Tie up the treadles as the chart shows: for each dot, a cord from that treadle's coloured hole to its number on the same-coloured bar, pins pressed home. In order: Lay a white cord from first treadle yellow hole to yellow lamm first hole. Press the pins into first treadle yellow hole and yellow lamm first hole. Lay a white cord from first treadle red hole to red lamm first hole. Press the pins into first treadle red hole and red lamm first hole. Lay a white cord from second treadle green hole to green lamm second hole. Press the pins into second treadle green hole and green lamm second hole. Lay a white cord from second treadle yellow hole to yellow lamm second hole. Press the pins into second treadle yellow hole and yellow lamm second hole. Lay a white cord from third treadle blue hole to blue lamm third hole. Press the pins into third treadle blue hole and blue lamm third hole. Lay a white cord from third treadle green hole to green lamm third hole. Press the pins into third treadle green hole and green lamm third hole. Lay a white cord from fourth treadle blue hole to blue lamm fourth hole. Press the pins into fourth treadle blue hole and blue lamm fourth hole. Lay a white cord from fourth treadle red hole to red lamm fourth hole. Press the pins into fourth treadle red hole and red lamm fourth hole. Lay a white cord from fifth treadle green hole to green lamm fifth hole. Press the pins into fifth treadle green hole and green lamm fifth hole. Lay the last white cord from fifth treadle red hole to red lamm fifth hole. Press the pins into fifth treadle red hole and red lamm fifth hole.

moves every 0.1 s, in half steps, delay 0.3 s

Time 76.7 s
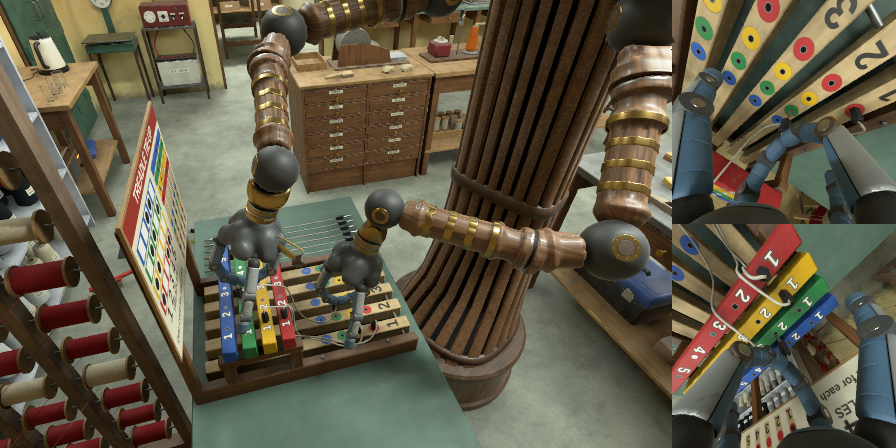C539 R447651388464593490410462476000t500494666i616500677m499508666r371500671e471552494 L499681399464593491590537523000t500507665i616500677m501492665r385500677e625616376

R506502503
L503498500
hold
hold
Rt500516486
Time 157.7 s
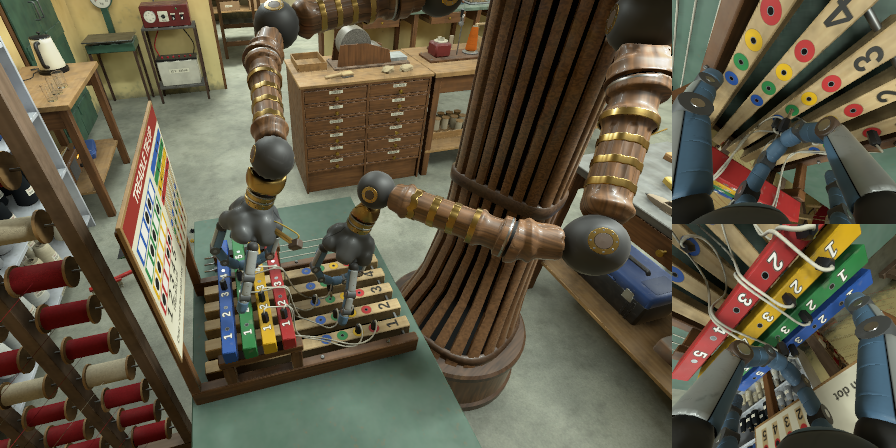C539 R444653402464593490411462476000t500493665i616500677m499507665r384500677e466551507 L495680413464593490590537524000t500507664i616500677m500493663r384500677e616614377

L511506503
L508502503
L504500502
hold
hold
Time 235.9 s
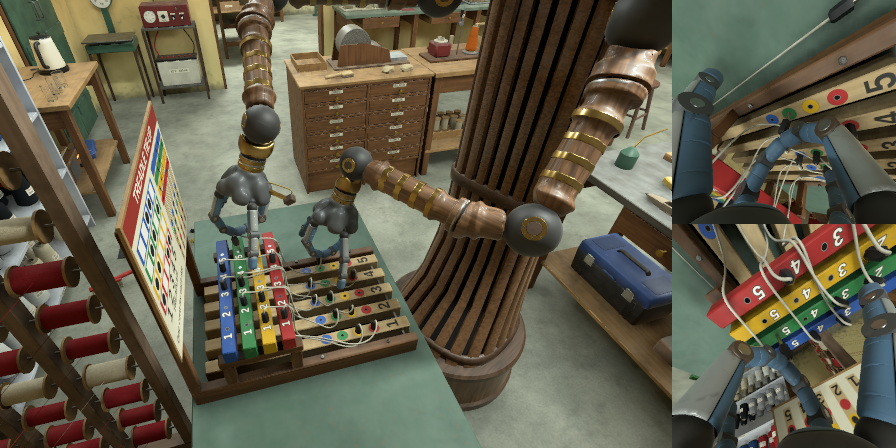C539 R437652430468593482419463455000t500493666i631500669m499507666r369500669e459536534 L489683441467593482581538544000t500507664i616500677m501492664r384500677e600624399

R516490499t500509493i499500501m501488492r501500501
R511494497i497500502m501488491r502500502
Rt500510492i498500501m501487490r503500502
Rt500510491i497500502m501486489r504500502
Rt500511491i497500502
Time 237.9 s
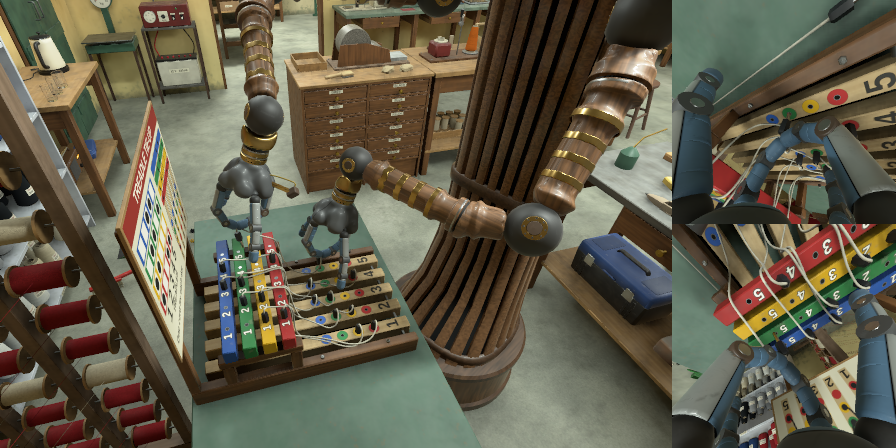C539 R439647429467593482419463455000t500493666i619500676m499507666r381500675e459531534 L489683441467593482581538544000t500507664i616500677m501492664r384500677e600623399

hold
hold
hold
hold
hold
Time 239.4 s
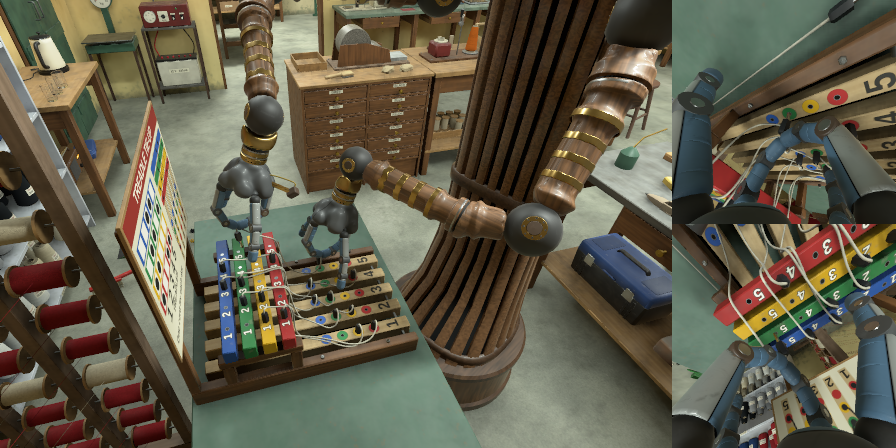C539 R439647429467593482419463455000t500493666i616500677m499507666r384500677e459531534 L489683441467593482581538544000t500507664i616500677m501492664r384500677e600623399

hold
hold
hold
hold
hold
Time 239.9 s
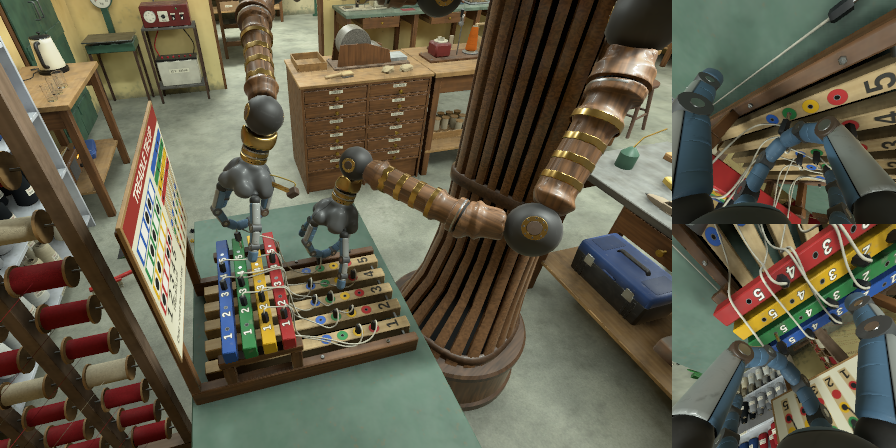C539 R439647429467593482419463455000t500493666i616500677m499507666r384500677e459531534 L489683441467593482581538544000t500507664i616500677m501492664r384500677e600623399

hold
hold
hold
hold
hold
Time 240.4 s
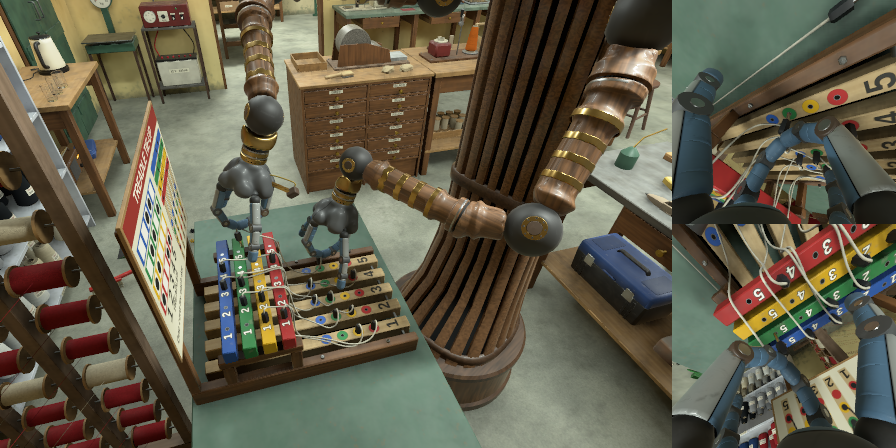C539 R439647429467593482419463455000t500493666i616500677m499507666r384500677e459531534 L489683441467593482581538544000t500507664i616500677m501492664r384500677e600623399

hold
hold
hold
hold
hold
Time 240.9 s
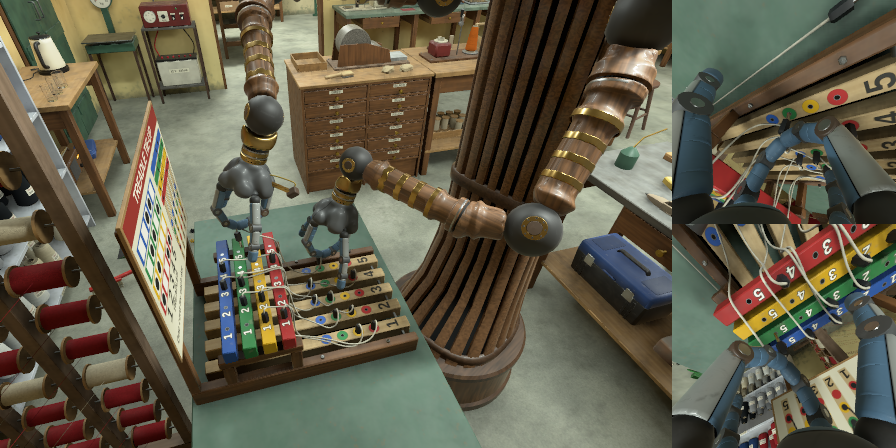C539 R439647429467593482419463455000t500493666i616500677m499507666r384500677e459531534 L489683441467593482581538544000t500507664i616500677m501492664r384500677e600623399

R500502500
R497506500
R494508500
R492508500
R493510501
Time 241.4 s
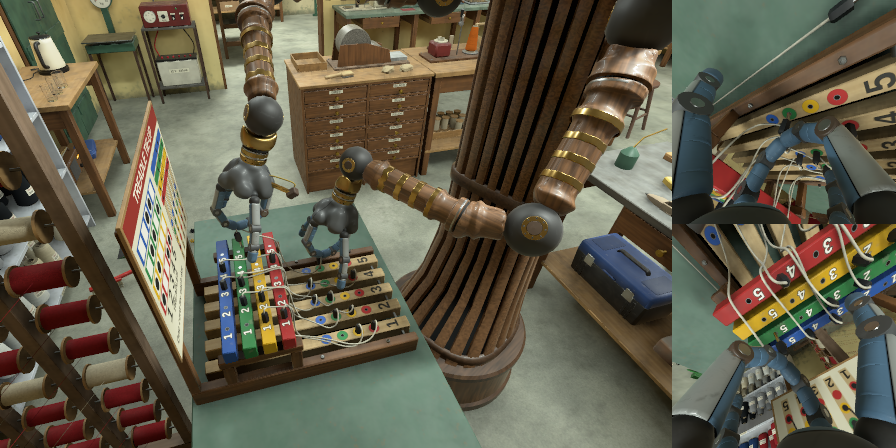C539 R439647429468593482419463455000t500493666i616500677m499507666r384500677e459531534 L489683441467593482581538544000t500507664i616500677m501492664r384500677e600623399

R494510500
R493508501
R496508501
R507508502
R517508503
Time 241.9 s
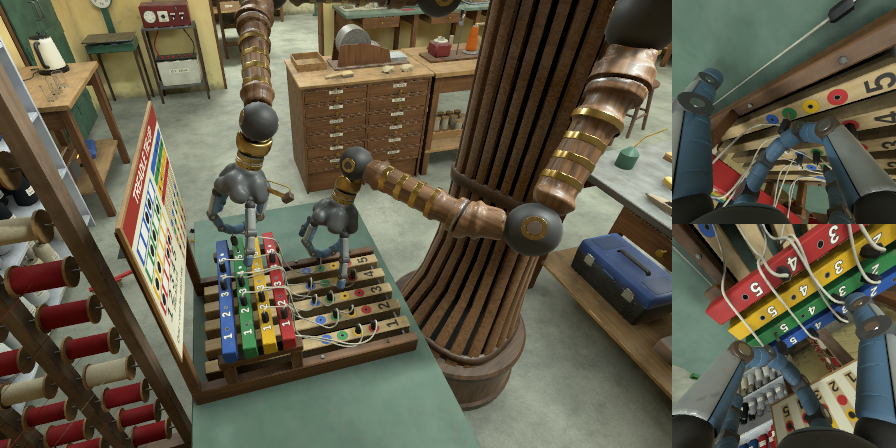C539 R436650429468593482419463455000t500493666i616500677m499507666r384500677e459534534 L489683441467593482581538544000t500507664i616500677m501492664r384500677e600623399

hold
hold
hold
hold
R504500496 L503506500
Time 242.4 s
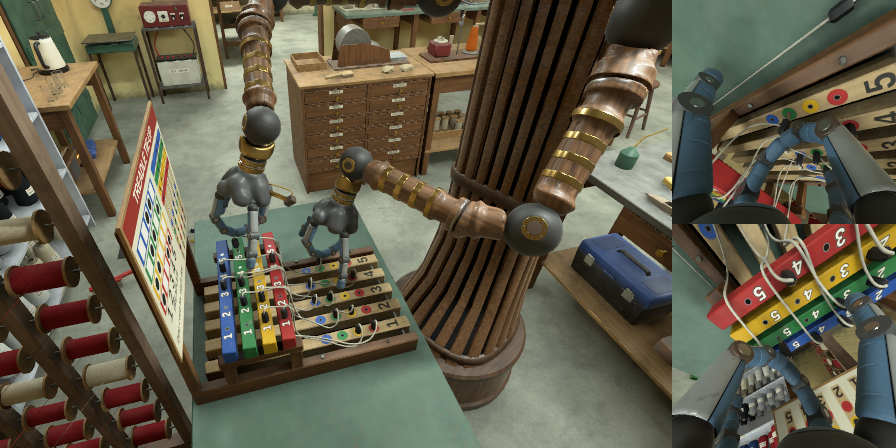C539 R437653430467593482419463455000t500493666i616500677m499507666r384500677e459536534 L489683441467593482581538544000t500507664i616500677m501492664r384500677e600624399

R506502492 L504516499
R506506494 L504528499
R506512497 L504536499
R503512503 L503536500
R500510508 L501536499
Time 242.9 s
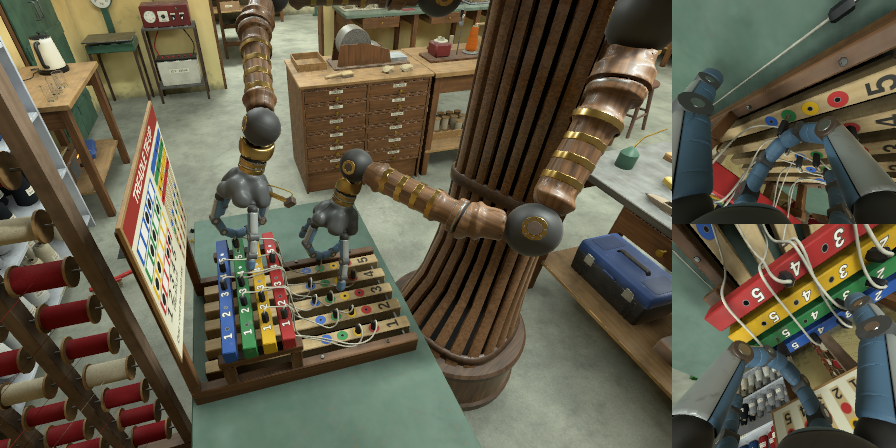C539 R437653429467593482419463455000t500493666i616500677m499507666r384500677e459537533 L489685441467593482581538544000t500506664i616500677m501492663r384500677e601624399

R497514506 L501524499
R499522501e499510490
R503530500
R501538499
R500534497
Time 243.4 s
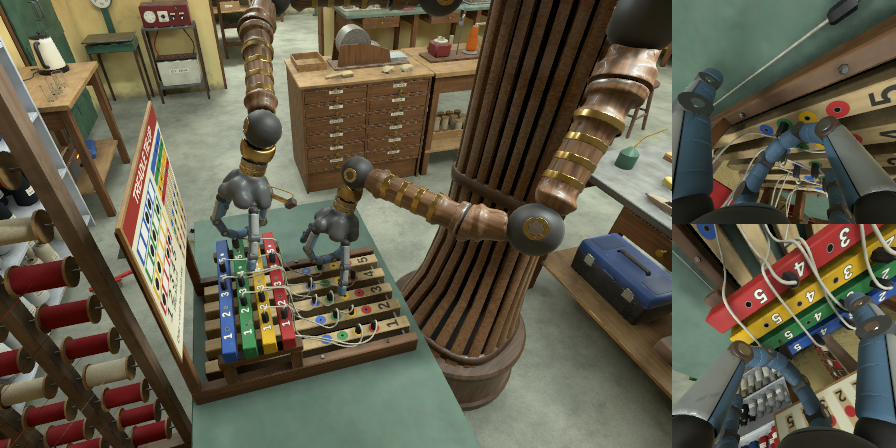C539 R437655430467593481419462455000t500493665i616500677m499507665r384500677e459538534 L489689441466592482581538544000t500506663i616500677m501491663r384500677e602626401

R499536499t500514489i501500500m501480486r499500500
Rt500511492i504500498m501484490r496500499
Rt500509494i507500496m501488493r493500497
Rt500507496i511500494m501491496r489500494
Ri513500493r488500493
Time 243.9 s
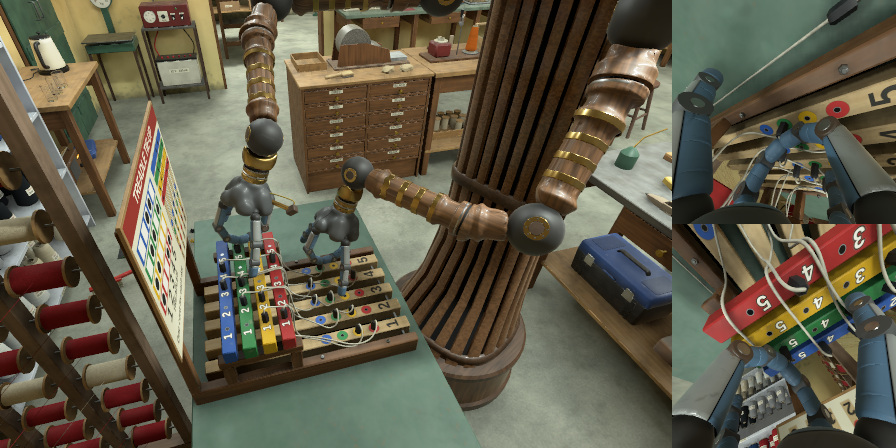C539 R438660430467593481419462455000t500493664i616500677m499507664r384500676e459542533 L489689441466592482581538544000t500506663i616500677m501491663r384500677e602626401

Ri511500494r489500493
Ri508500495r492500495
Ri505500497r494500496
Ri504500498
Ri502500498 Lm499521484
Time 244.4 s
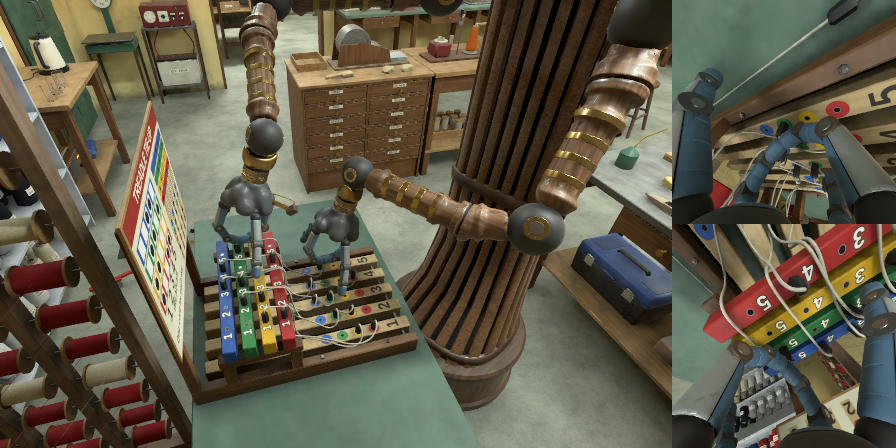C539 R438660430467593481419462455000t500493665i631500669m499507664r369500669e459542533 L489689441466592482581538544000t500506663i616500677m501491662r384500677e602626401

Rt500504496i502500498m501494496r497500498 L500514497t500490491i504500498m499517487r496500498
R499512499t500498498i505500496m501501498r494500495 L500510497t500500496i517500491m499506494r483500491
R500502500t500492498i512500490m501508498r491500493 L500500500t500509499i521500488m499495499r476500486e492494497
R503488503t500491499i512500490m501510499r491500493 L504488504t500510501i520500487m499492501e492492494
R507466513t500492500m501511501 L510466516t500510501i514500490m499490502r488500491e492492497
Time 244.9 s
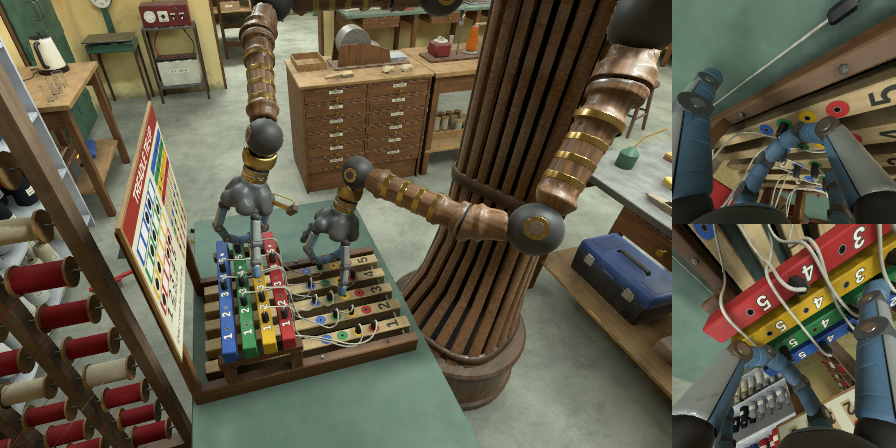C539 R437660430467593481419462455000t500493664i633500668m499507664r364500665e459542533 L489689441466592482581538544000t500506663i618500676m501491662r382500676e602626401

R511448526t500497500i505500496m500506501 L516450529501500499500t500505501i511500491m500494502r494500495e487490501
R506448544501502499500m500501501 L519450549503502497500t500501500m500498501e480490508
R499460559504504496500i502500498 L517458564504502496500r495500496e473492518
R484476570507506493500i501500499 L514472581506504494500r496500496e465496527
R475490579509506492500e502480545 L512486594506506492500e460496536
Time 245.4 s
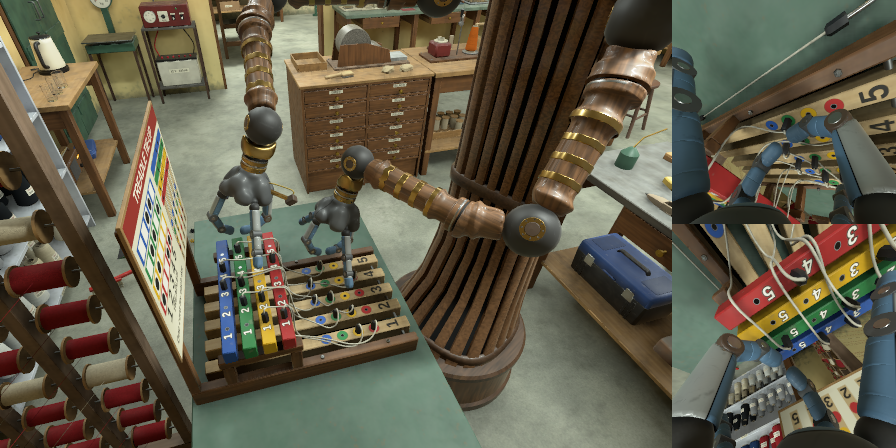C539 R438653434467593482419463455015t500483663i645500659m500518662r353500657e459536537 L490682445467593483582537544016t500518663i644500660m500483663r359500662e600624400

R471498583507508490500e503486550 L512498599506508492500e458498543
R470502587509508492500e503492550 L513502604509508492500e461498546
R468504591509508492500e504496548 L513502606509508492500e462496550
R468504588509508492500e505496545 L513502606510508493500e462494553
R467508584509508492500e505504537 L513506601510508493500e465494550
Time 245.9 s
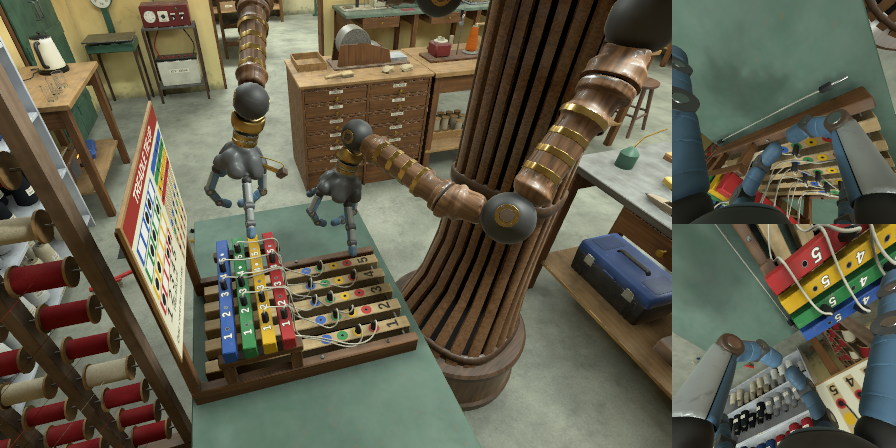C539 R432648455473596489414471458014t500483663i646500657m500517663r354500657e459528551 L494677471473596490586529542015t500517663i646500658m500483663r355500658e591624408

R466518574510508490500e504516527 L510508592509508492500e468494547
R462536558510508490500e498532507 L511512575510508490500e475496540
R458554540509508492500e493548487 L509518555512508492500e485498528
R457572522510508493500e491566467 L506526538510508493500
R454584510510508493500e491580450 L505530526510508493500
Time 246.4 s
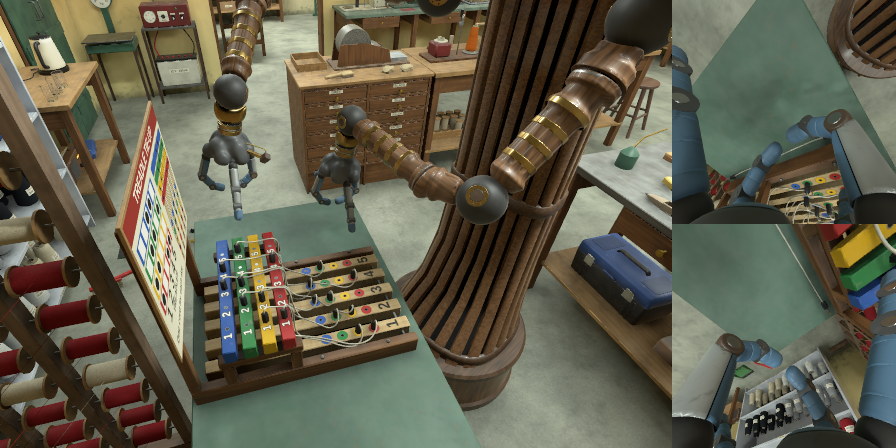C539 R422652479481598499409482463014t500483663i646500657m500517663r354500657e461527564 L497679499481598499591518537015t500517663i646500658m500483663r354500658e581622422

R453592506510508493500e496590443 L507532519510508493500
R453592503509508495500e499598435 L507532516510508493500
R458588499509508495500e506594428 L507530513509508492500
R462584495506508494500e512592422 L508532506509506492500
R472572482506506497500e518582417 L509530495507504496500
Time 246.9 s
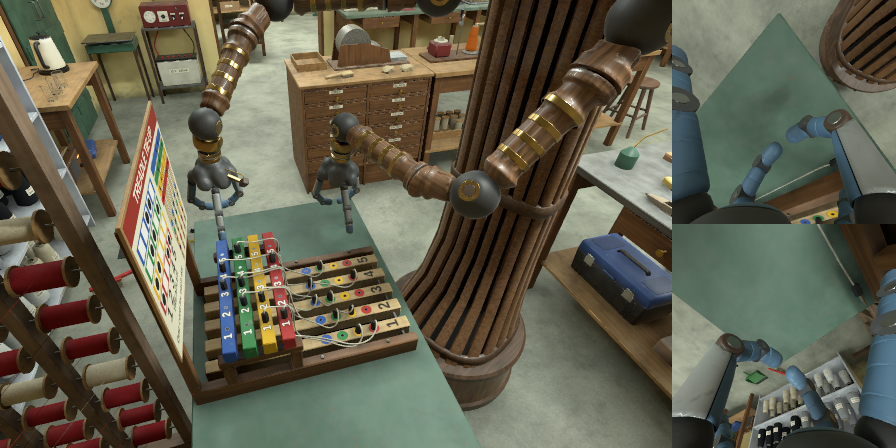C539 R409675484490599509405494469014t500483663i646500657m500517663r354500657e459545556 L498687508489599509595508531015t500517663i646500658m500483663r354500658e579623428

R485556473506504500500e520570420 L513528479504504496500
R498540463e520554431 L515522469
R507526461e517540442 L514518465
R511514468500500503500e514526456 L512514472
R508506479 L509510480500500500500
